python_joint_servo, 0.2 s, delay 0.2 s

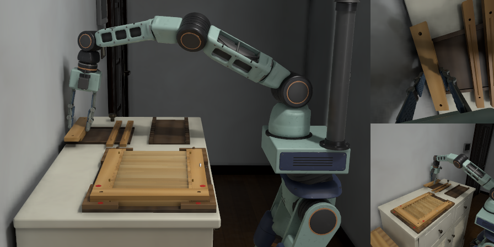R joints -10 56 -40 54 37 70 66, 721 -86 37, 17 0 -99, -98 -1 -17, 45. Torso joints 409. Base. Camera 389 1626 480, -1 -97 -25, -100 1 1
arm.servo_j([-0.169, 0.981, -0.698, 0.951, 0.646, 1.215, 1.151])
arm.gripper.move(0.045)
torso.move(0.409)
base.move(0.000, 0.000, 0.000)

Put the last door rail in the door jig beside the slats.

arm.servo_j([-0.173, 0.924, -0.705, 0.945, 0.620, 1.273, 1.145])
arm.gripper.move(0.032)
